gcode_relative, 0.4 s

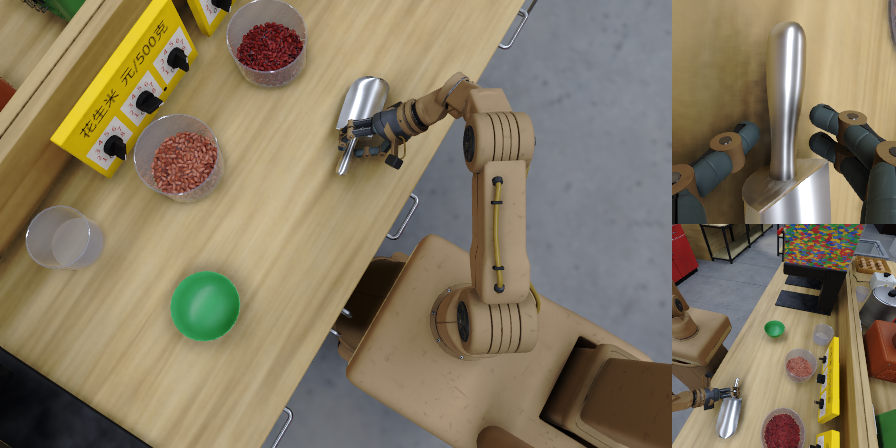R 377 -183 887, 54 50 -68, 71 15 68, 29, tips 0 -22 122, 10 21 123, -10 21 123. Camera 236 118 1842, 9 -16 -98, -86 -51 0

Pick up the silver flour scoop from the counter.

G91 G1 X2.2 Y3.2 Z-7.1 A0.0 B0.0 C0.0 S31.1
M100 (thumb) 0.0 -1.6 0.0
